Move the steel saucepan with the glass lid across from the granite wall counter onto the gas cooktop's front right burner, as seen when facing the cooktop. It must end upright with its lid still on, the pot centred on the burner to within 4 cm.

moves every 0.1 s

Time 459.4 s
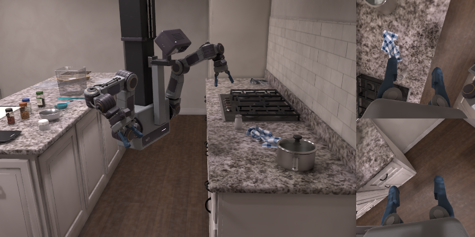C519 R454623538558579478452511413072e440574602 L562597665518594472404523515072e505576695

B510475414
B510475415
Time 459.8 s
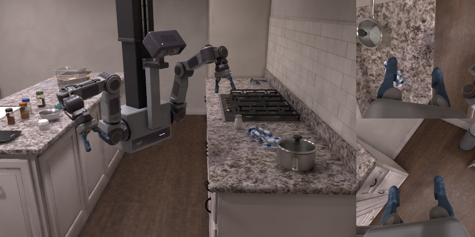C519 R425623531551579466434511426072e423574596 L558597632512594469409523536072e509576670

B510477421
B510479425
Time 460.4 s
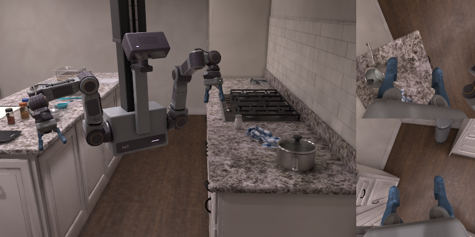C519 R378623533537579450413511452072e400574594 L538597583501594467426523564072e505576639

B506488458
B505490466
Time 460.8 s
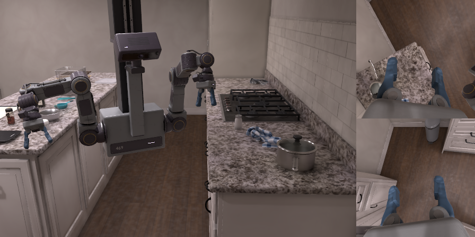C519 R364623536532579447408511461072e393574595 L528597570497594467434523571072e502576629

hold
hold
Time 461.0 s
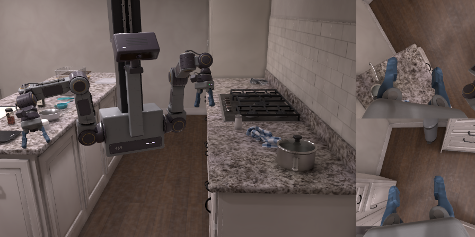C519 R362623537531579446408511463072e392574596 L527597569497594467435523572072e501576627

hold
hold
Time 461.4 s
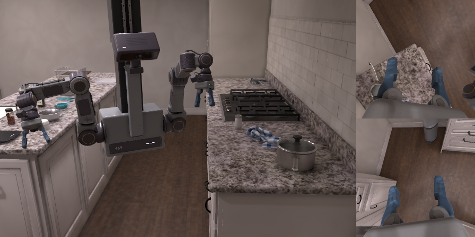C519 R363623537531579447408511462072e392574595 L527597569497594467434523572072e501576628

L511505500504506498472
L523510501507512496500
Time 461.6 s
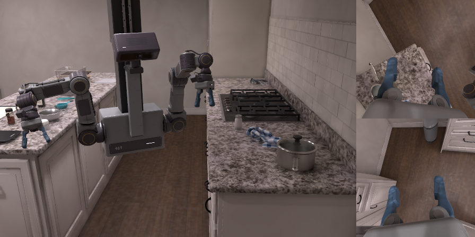C519 R363623537531579447408511462072e392574595 L528597569497595468436523573072e501576627

L535515501512519495500
L541516502514524494500
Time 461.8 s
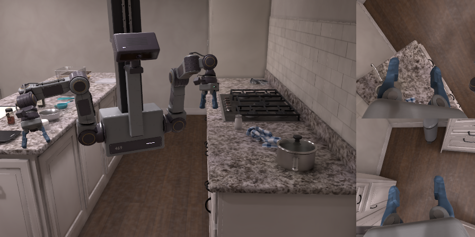C519 R363623537531579447408511462072e392574595 L533600569496596474444520580062e502576626

L543517503516526493500
L543517503516527492500
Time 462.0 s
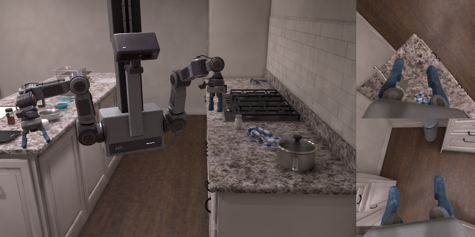C519 R363623537531579447408511462072e392574595 L541603570496599484458513590044e504578622

L541517502516527492500
L540516502517527492500
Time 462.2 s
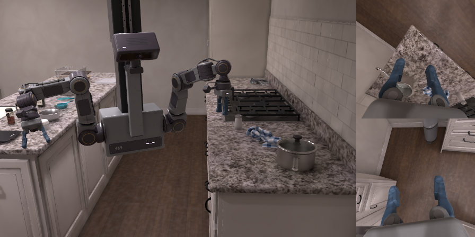C519 R363623537531579447408511462072e392574595 L548605570499600494473506596044e506580618

L539515502517527492500
L538515502517528491500
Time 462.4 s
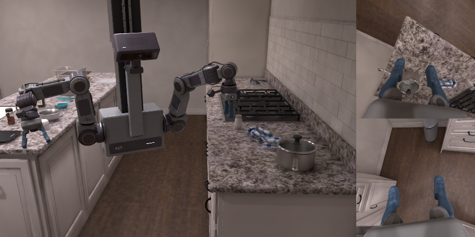C519 R363623537531579447408511462072e392574595 L554608571503600504489496599044e509583614

L537514501516528491500
L536514501516528492500
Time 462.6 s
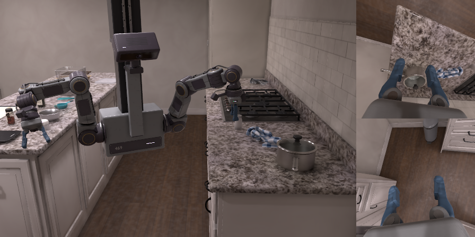C519 R363623537531579447408511462072e392574595 L561611571509599513505487599044e511585610

L536513501516527492500
L536513501517527492500
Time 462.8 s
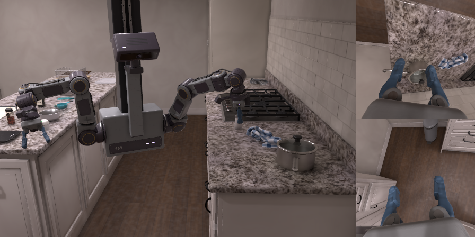C519 R363623537531579447408511462072e392574595 L567613571515597520520477595044e513588607

L535513501517527492500
L535513500517528492500
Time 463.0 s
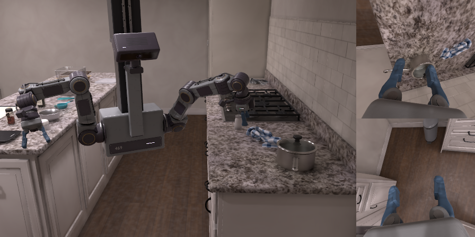C519 R363623537531579447408511462072e392574595 L573615572523593527533466588044e515591605

L535512500516528492500
L536512500516528492500
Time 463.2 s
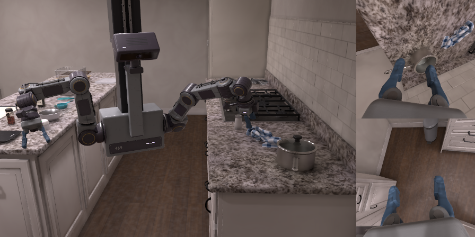C519 R363623537531579447408511462072e392574595 L579617572532590531545457578044e516593603

L536512500516528492500
L537512499517528491500
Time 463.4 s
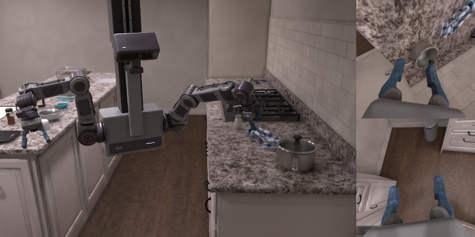C519 R363623537531579447408511462072e392574595 L585619572541585534555448565044e516595601

L537512499517528491500
L538512498517528491500
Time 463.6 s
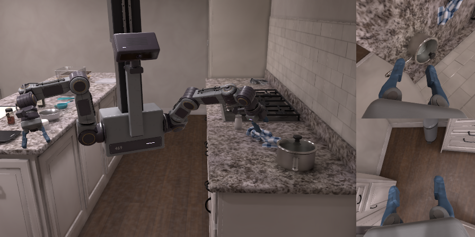C519 R363623537531579447408511462072e392574595 L591622572550579535562439550044e516597599

L539513498516528492500
L541513498516527492500
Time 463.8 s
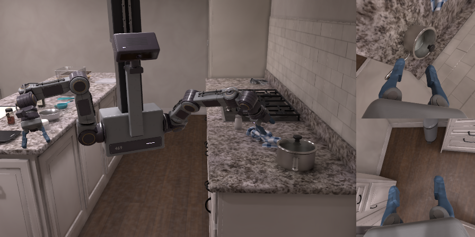C519 R363623537531579447408511462072e392574595 L596623572557575534565434537044e516599598

L542514498516527492500
L543515498516527492500
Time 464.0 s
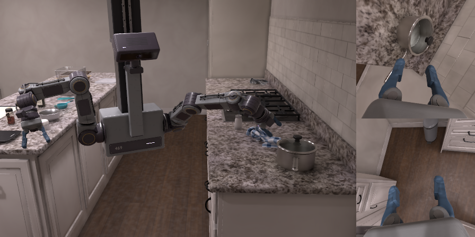C519 R363623537531579447408511462072e392574595 L605626572567568530567427516044e518601596

L541515498515525492500
L538513498513523493500
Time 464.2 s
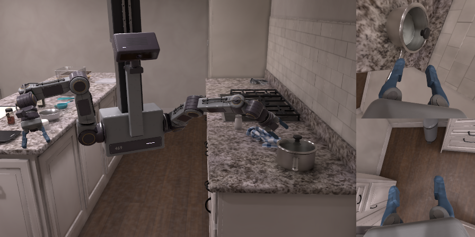C519 R363623537531579447408511462072e392574595 L612629572573563526565424499044e519604595

L531511498510518494500
L525508498508514495500
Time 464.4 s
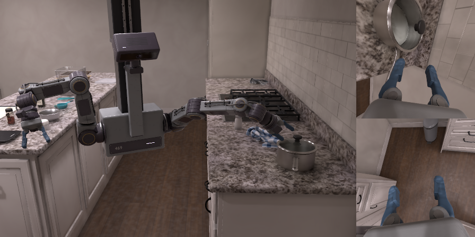C519 R363623537531579447408511462072e392574595 L617631572577560522563423489044e521607594

L515505499505509497500
L508502499
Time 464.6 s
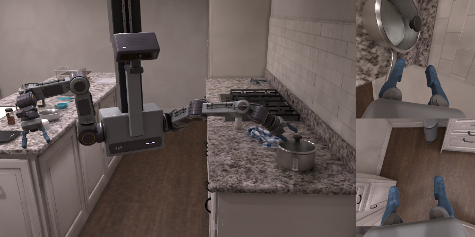C519 R363623537531579447408511462072e392574595 L622632572580556519559422479044e523608594

hold
hold
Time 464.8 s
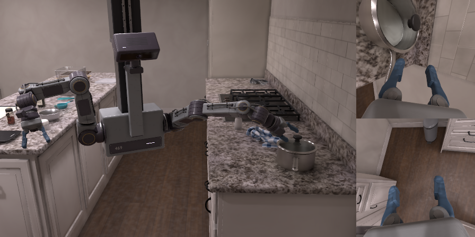C519 R363623537531579447408511462072e392574595 L622632572581556518559422478044e523609594

hold
L501514494497504501500
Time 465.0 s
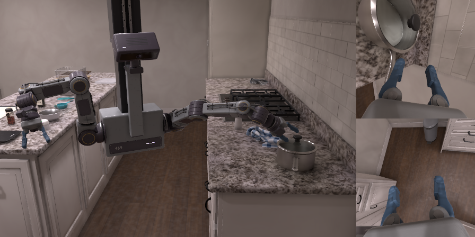C519 R363623537531579447408511462072e392574595 L622633572581556517559422478044e523609594

L502530487494509502500
L504547481491513504500
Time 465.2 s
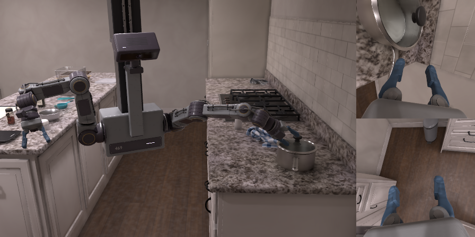C519 R363623537531579447408511462072e392574595 L623638569581558510558422478044e523609593

L506554478489515504500
L509554480490514504500
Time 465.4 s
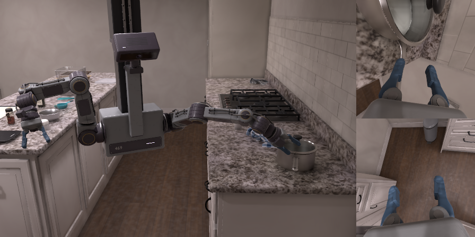C519 R363623537531579447408511462072e392574595 L624648565580560500558422478044e524611593

L511549483491512503500
L513539488494508502500
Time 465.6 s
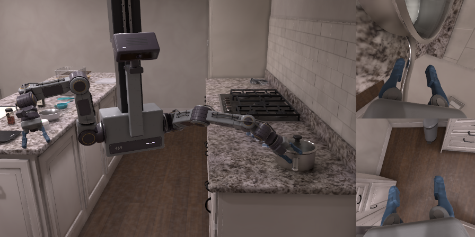C519 R363623537531579447408511462072e392574595 L626656563579561492558422477044e526615592

L511529492497505501480
L501518500503502501500
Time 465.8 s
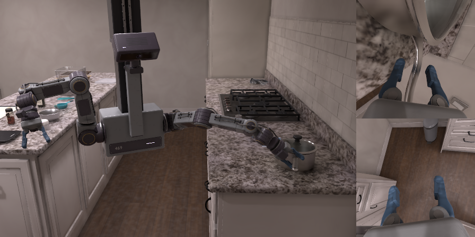C519 R363623537531579447408511462072e392574595 L628661561578562489558422477044e529618593

L488508508510501501500
L477502516516502501500
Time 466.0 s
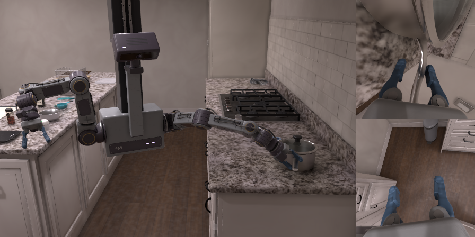C519 R363623537531579447408511462072e392574595 L626662563578562492558424472036e528618592

L472500521520502502500
L472502524523503504500
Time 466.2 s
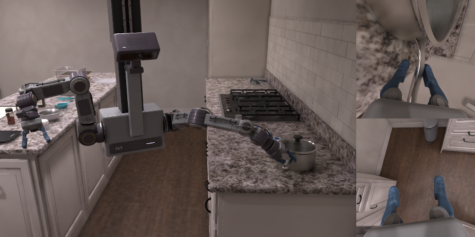C519 R363623537531579447408511462072e392574595 L621662566577564498558428462024e523617590

L473503525524504505500
L477502524523506505500
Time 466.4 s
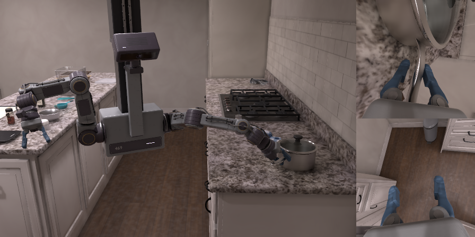C519 R363623537531579447408511463072e392574595 L616662570575566505559436451024e519616588

L480502524523507505500
L483502523522508506500
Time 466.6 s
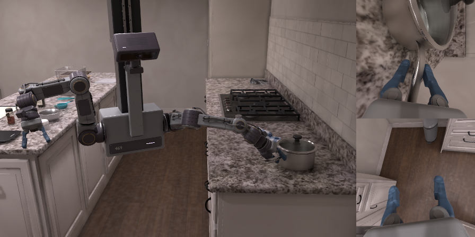C519 R363623537531579447408511462072e392574595 L613662574574567510558445440024e515616587

L485501522522509506500
L487502522521509507500
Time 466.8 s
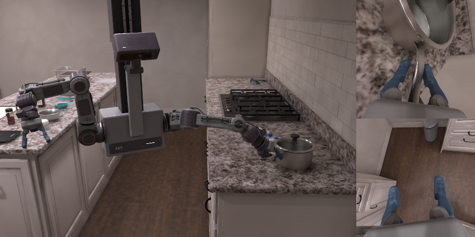C519 R363623537531579447408511462072e392574595 L611662578572568514556455431024e513616586

L488502521521510507500
L489502521521510507500
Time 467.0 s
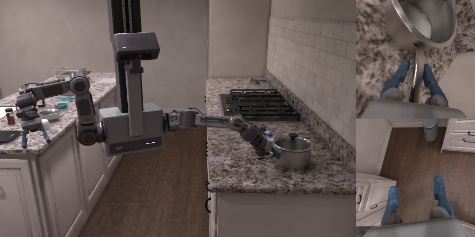C519 R363623537531579447408511462072e392574595 L608662581570570518554466422024e512616586

L491502520521511508500
L492502520520510508500
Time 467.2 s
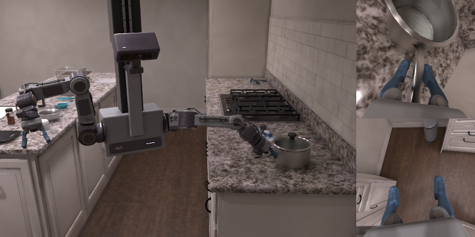C519 R363623537531579447408511462072e392574595 L607662584568570520550475417024e510617585

L493502520519510508500
L494501517516509507500
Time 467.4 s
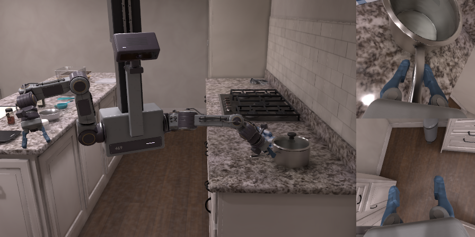C519 R363623537531579447408511462072e392574595 L606662588566572524544490411024e510617585

L495502514513507506500
hold
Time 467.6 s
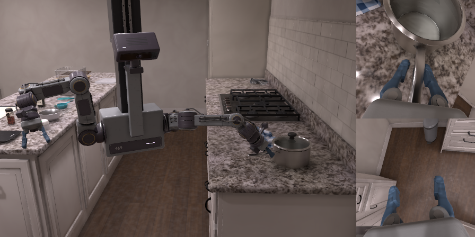C519 R363623537531579447408511462072e392574595 L605662590564572526540498408024e510617585

L499502506504501501500
hold
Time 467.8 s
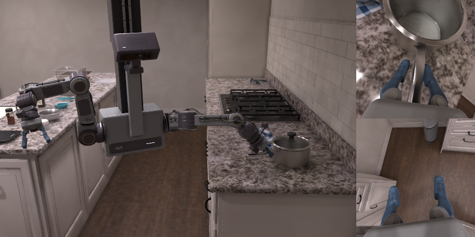C519 R363623537531579447408511462072e392574595 L605662590564572527539499408024e510617585

L500502502501499500476
hold
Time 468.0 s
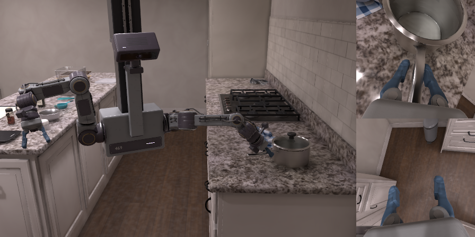C519 R363623537531579447408511462072e392574595 L605662590563573527539500408023e510617585

hold
L500501502
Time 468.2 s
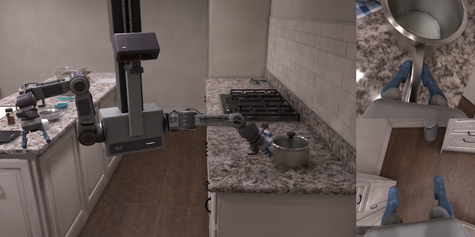C519 R363623537531579447408511462072e392574595 L605662590563573527540500408014e510617585

hold
hold
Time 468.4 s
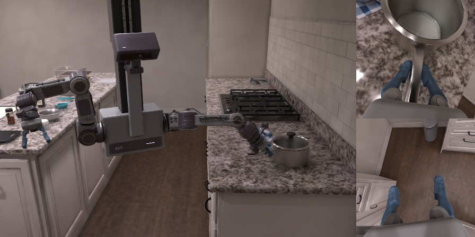C519 R363623537531579447408511462072e392574595 L605662590563573527540500408014e510617585

L500499501
L500490501501500498500
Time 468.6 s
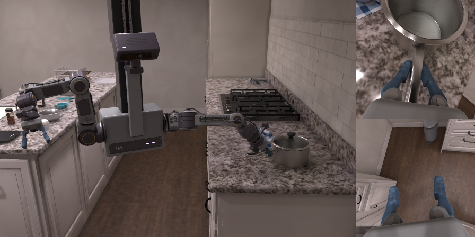C519 R363623537531579447408511462072e392574595 L605662590563573527540500408014e510617585

L500478501
L501462500
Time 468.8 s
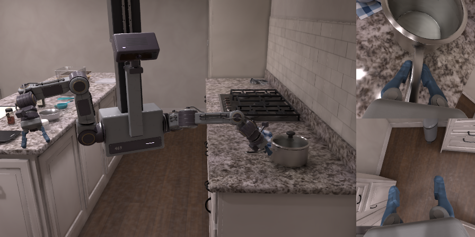C519 R362623537531579447408510462072e392574595 L604659591561575527540501408014e511615586

L503450499
L503443498
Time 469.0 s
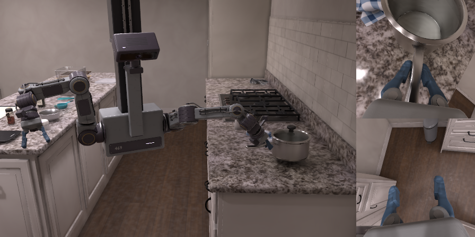C519 R362623537531579447408511462072e392574595 L604651591561574527540501408014e511612588

L502444499
L502449499
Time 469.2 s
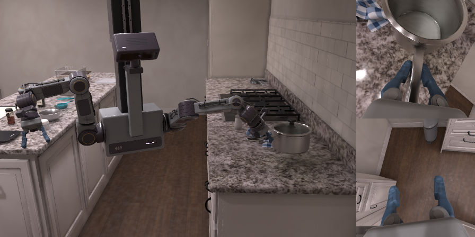C519 R362623537531579447408511462072e392574595 L604642591561574527540501408014e512607590

L502457500
L502470500501500495500
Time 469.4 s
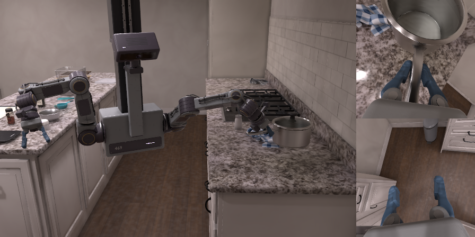C519 R362623537531579447408511462072e392574595 L604636591562574527540500408014e512603593

hold
hold
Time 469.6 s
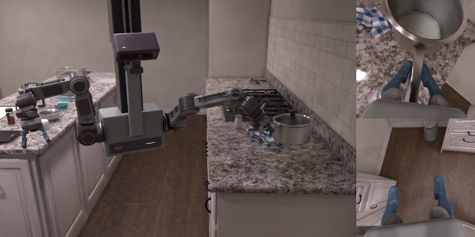C519 R362623537531579447408511462072e392574595 L604634591562574527540500408014e512602594

hold
hold
B498502504
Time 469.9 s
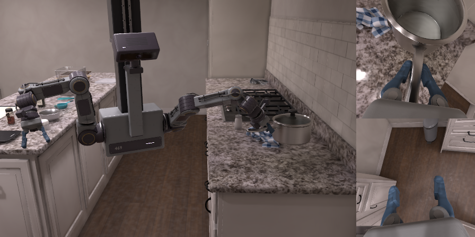C519 R362623537531579447408511462072e392574595 L604634591562574527540500408014e513602594

L501497499 B494506513
B488511528
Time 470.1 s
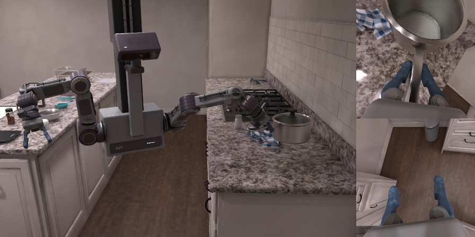C519 R365622537532579447409510460072e393574596 L606634596562574528542500409014e514602596

B481517543
B475522555
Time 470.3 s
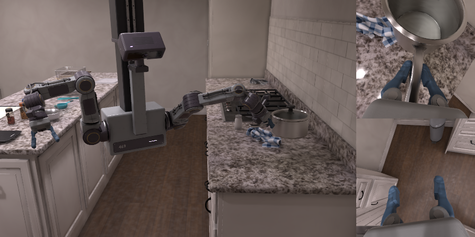C519 R375623537536579450412510454072e397574598 L610634613559574532548500412014e518602605

B470526565
L502497501503500496500 B467529572
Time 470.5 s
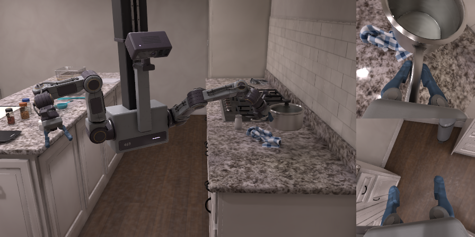C519 R388623539540579454417511446072e404574601 L615634638556574538556500417014e523602619

L501497501503500495500 B465530575
L501497500 B465530575
